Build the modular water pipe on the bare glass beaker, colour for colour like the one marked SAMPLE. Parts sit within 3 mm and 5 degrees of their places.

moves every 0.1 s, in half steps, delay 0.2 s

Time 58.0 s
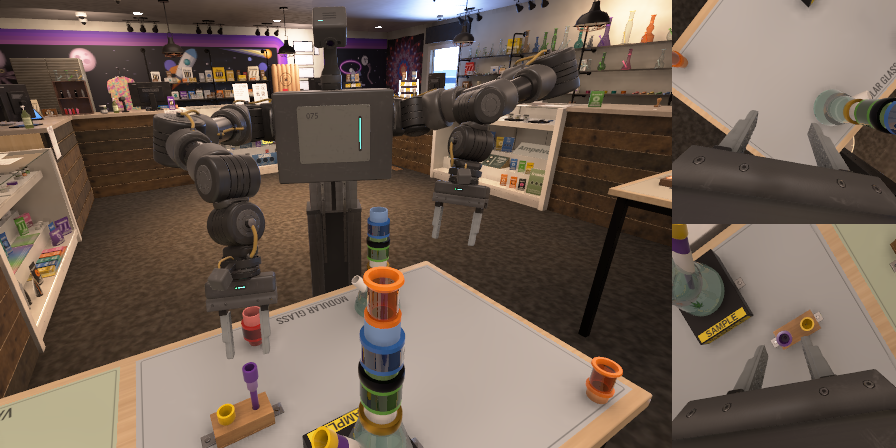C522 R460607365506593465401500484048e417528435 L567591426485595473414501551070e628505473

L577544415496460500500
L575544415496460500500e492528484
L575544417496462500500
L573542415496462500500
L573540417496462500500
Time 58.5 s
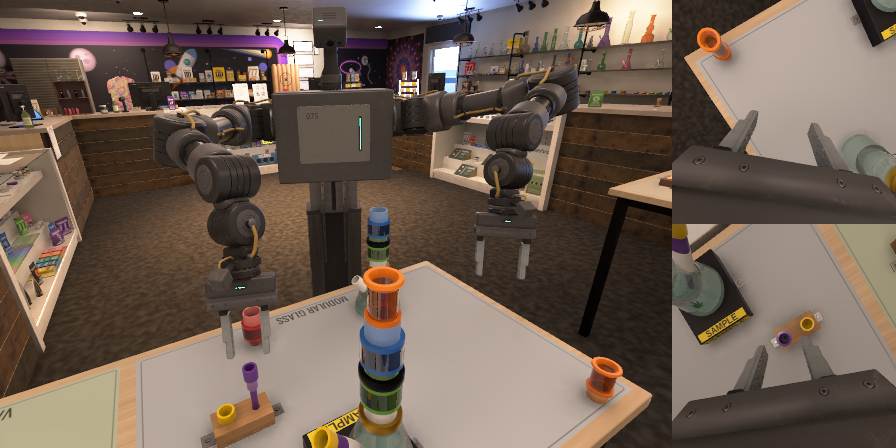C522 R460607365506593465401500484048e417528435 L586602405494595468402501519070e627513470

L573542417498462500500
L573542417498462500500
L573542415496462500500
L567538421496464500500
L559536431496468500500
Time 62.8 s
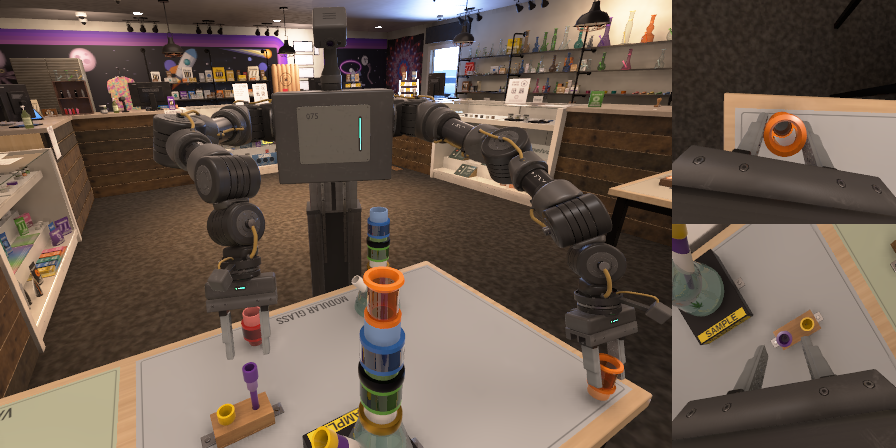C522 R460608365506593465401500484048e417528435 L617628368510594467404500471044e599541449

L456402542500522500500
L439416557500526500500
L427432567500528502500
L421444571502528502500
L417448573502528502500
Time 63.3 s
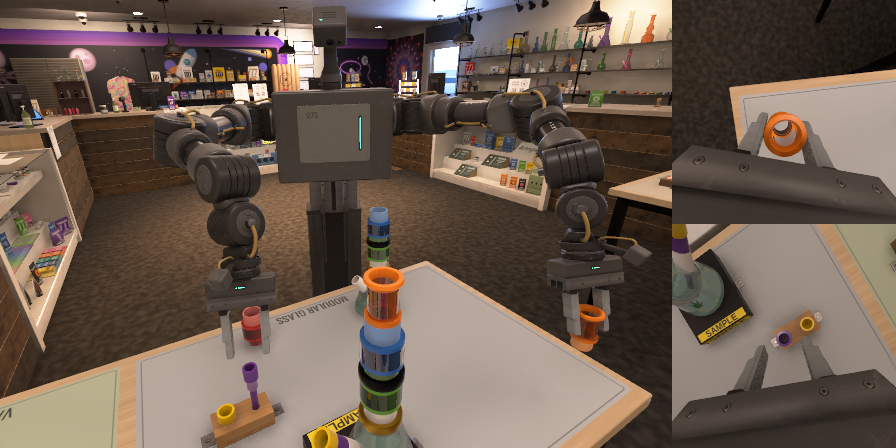C522 R460607365506593465401500484048e418528435 L605606379504593465401500489044e617520459

L417450573502528500500
L415450575502530500500e518456526
L415450575502530500500e510456522
L415450577502528500500
L415450577502528502500
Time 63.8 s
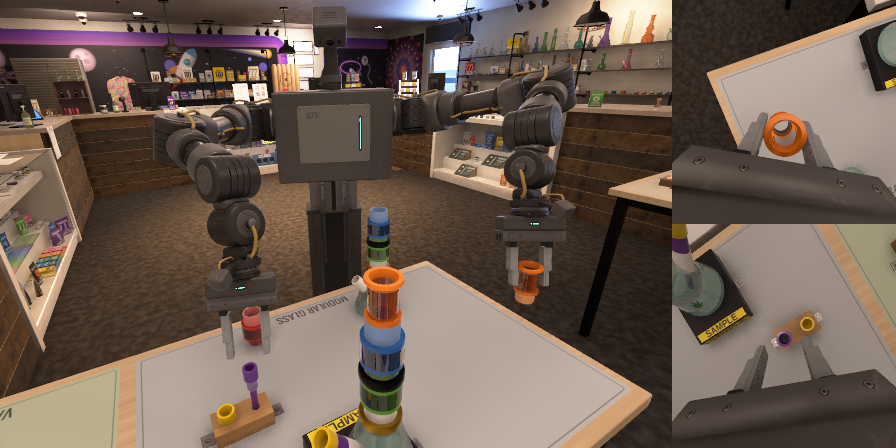C522 R460607365506593465401500484048e418528435 L585593397496594465401501514044e623509467

L417452575502528502500
L417452575502528500500
L417450575502528500500
L415450577502530500500e478454502
L415450577502530500500e472450500
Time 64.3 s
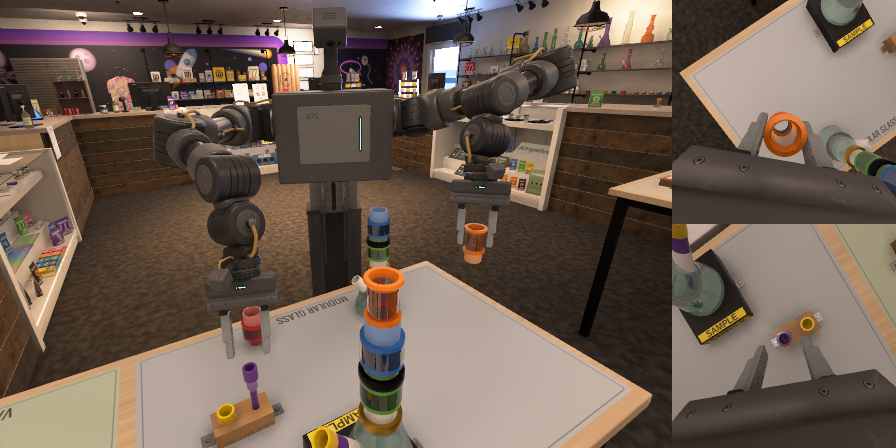C522 R460607365506593465401500484048e418528435 L564580416487594467407501537044e623500470

L415450577502528500500e468450498
L415450577502528500500e464452496
L415452577504528500500e456450496
L417452575504528500500e456450498
L421454571502526502500e454452500
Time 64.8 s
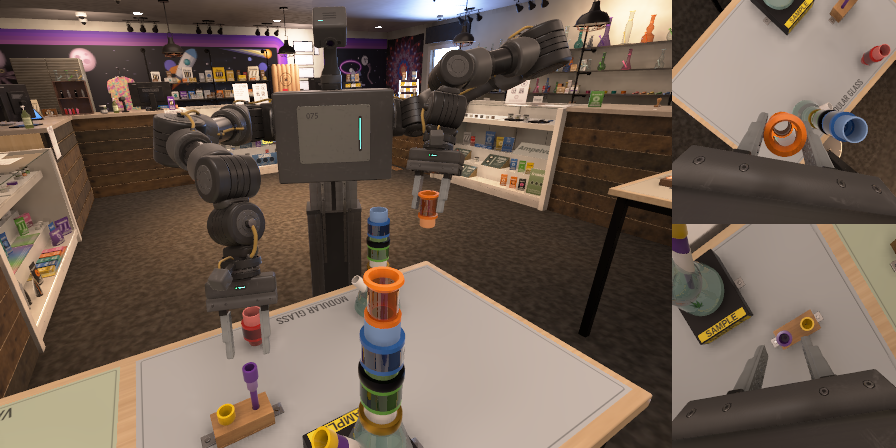C522 R460607365506593465401500484048e418528435 L544568435480594471419501559044e615487470

L429458563502524502500e458456502
L446468549502520500500
L466480532502512500500
L482490514
L494498504
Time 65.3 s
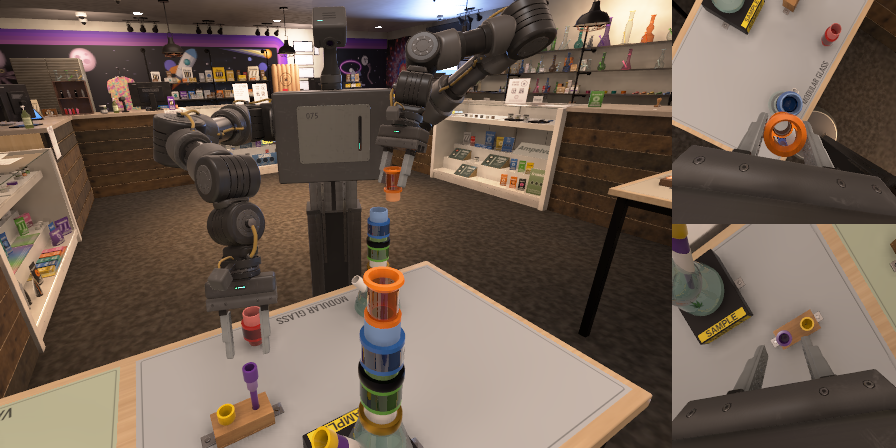C522 R459607365506593465401500484048e418528435 L529559449475594476431501573044e605477470

L500500500500502500500
hold
hold
hold
hold
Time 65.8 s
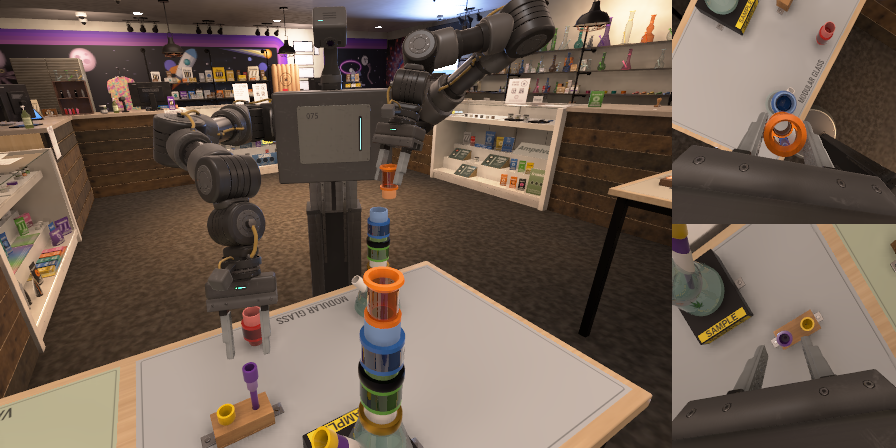C522 R460607365506593465401500484048e418528435 L528558449475594477432500573044e605477470

L494500494
L484502488
L472506478502500502500
L464510472
L472516476
L484524486
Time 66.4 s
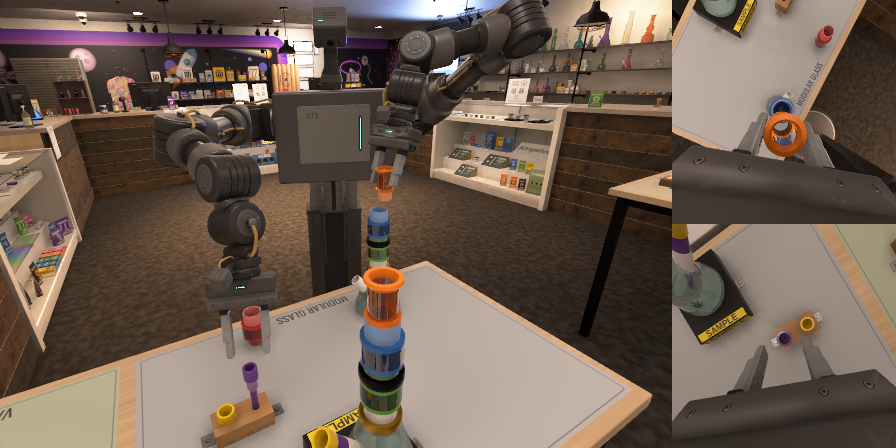C522 R460607365506593465401500484048e417528435 L523559445474594478432499573044e601479466

L496534496
L500538500
L502536502
L500528500
L500516500
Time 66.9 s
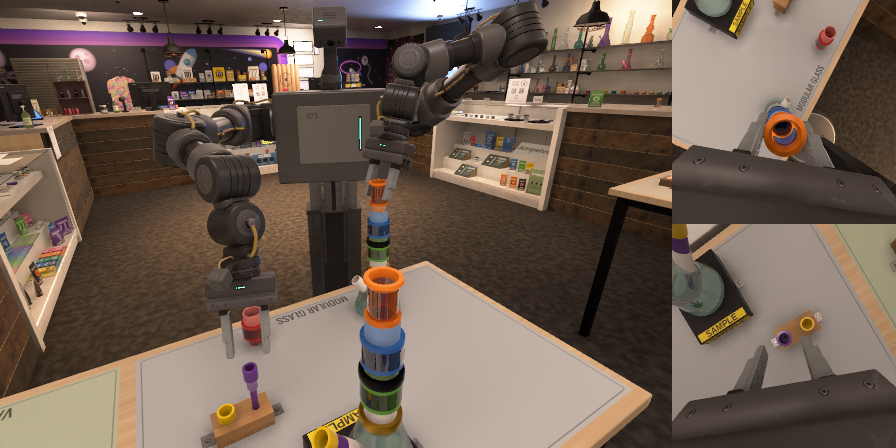C522 R460607365506593465401500484048e418528435 L521568443474594477432499573044e598484461

hold
hold
hold
hold
L500502500500500500523
hold
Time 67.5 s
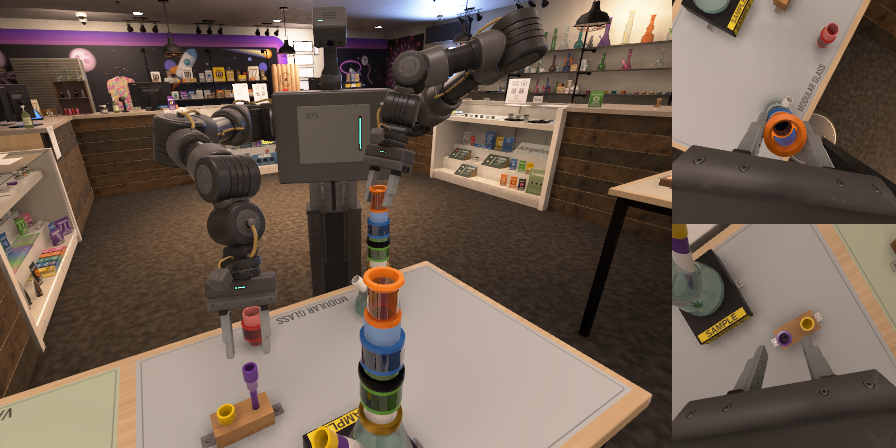C522 R460607365506593465401500484048e418528435 L521570443474594477432499573044e598486460

hold
hold
hold
hold
R500516494500500500492 L508492508e506488512
R502532488 L520482516500498500500
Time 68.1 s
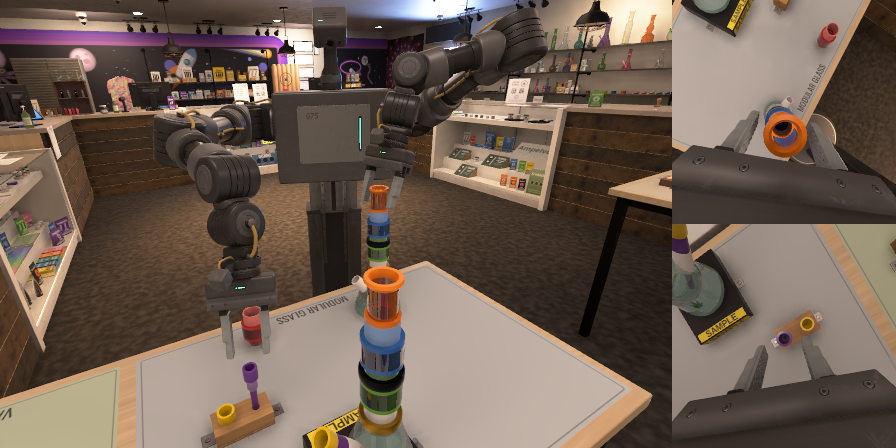C522 R460607365506593465401500484048e418528435 L521570443474594477432499573067e598486460

R502544486 L544470522500492500500
R504538486 L566460527500486500500
R502524492 L584460517500478500500
R502508498 L586468505500474500500
L566480495500478500500
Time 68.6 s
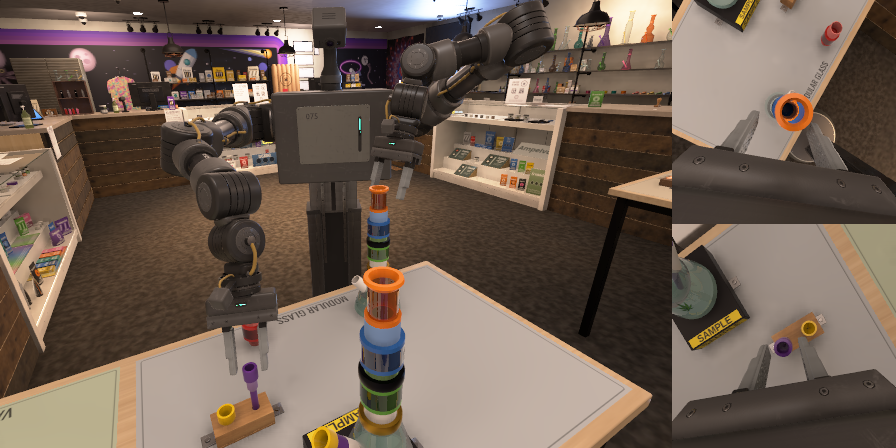C522 R460616362506594465401500484040e422534435 L531564448476594475427499568067e609481470

L540490492502484500500e528496526
L516496494
hold
L500500500
hold
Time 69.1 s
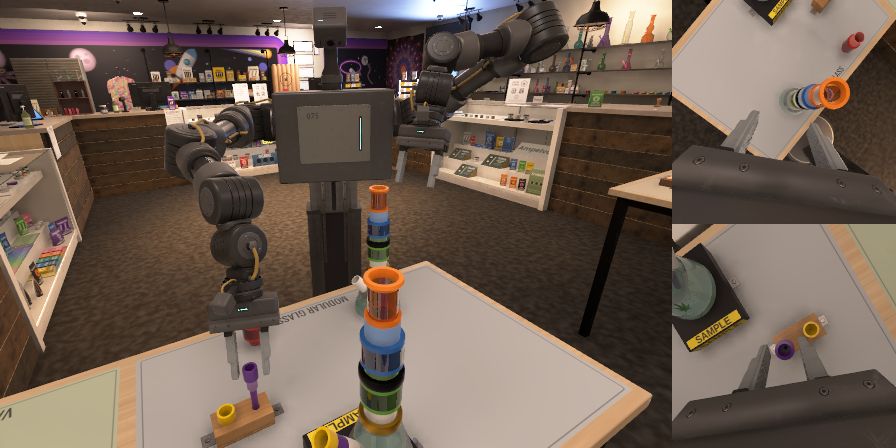C522 R460616362506593465401500484040e422534435 L543560447479594473418498557067e617480477

hold
hold
R500500500500500500476
hold
hold
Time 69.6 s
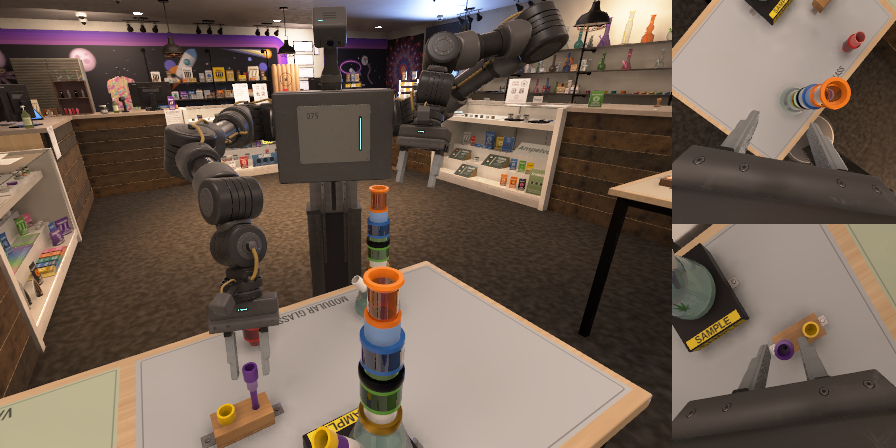C522 R460616362506593465401500484040e422534435 L544560447479594473418498557067e617480477

hold
hold
hold
R500490500500500500490
R500476500
R500462500
